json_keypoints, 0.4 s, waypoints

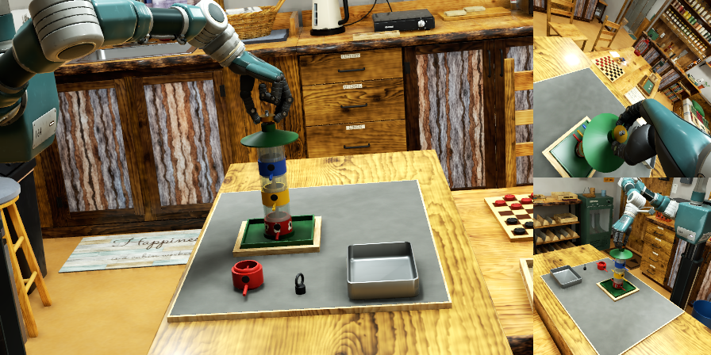R 580 -20 273, -1 -1 -100, 96 28 -1, 24, tips 15 28 124, 23 67 126, 6 66 125, -9 41 58, -21 41 52. Base. Camera 791 -1610 644, -13 95 -30, 99 11 -10
{"arm": {"points": [580.6, -19.2, 392.8, 558.9, -26.1, 272.9, 601.0, -13.9, 272.6], "thumb": [15.1, 28.0, 124.1], "index": [23.4, 67.5, 125.5], "middle": [6.3, 66.2, 125.2], "ring": [-9.5, 40.5, 57.8], "little": [-21.4, 40.7, 52.1]}, "base": [0.0, 0.0, 0.000]}

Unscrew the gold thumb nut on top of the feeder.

{"arm": {"points": [580.5, -19.6, 392.6, 560.1, -31.9, 272.7, 599.9, -7.1, 272.5], "thumb": [14.8, 26.4, 124.3], "index": [23.5, 69.2, 125.4], "middle": [6.2, 68.4, 125.2], "ring": [-9.5, 39.5, 58.7], "little": [-21.4, 39.7, 53.1]}, "base": [-0.2, 0.3, 0.000]}
